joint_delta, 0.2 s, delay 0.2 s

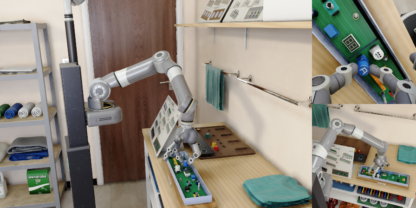R joints 13 66 -63 97 42 76 111, 377 -467 89, -4 3 -100, -65 76 5, 18, tips 0 -23 175, 30 96 176, 0 19 177, -30 95 177. Torso joints 822. Base. Camera -190 -1717 738, 31 92 -26, 94 -33 -4

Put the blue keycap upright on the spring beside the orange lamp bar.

R521501511484488522495485t500510496i500500500m500484494r500500500 B500500500
